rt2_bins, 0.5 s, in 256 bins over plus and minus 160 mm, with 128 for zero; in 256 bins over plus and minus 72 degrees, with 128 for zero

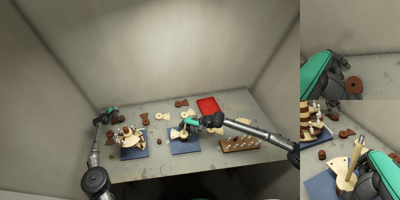R 511 -3 936, -24 37 -90, 84 54 0, 28, tips 14 16 125, 15 74 125, 6 45 62, -10 43 56, -22 42 51. L 724 386 905, 14 -40 -91, -94 -34 0, 40, tips 15 -9 125, 15 -85 126, 6 -43 74, -10 -40 66, -21 -39 60. Base. Camera 158 139 1741, 62 2 -79, -11 -99 -12

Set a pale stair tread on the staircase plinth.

0 128 128 101 128 128 128 219 128 128 128 128 128 128 128 128 128 128 128 128 128 128 128 128 128 128 128 128 128 149 128 128 128 128 128 128 128 128 128 128 128 128 128 128 128 128 128 128
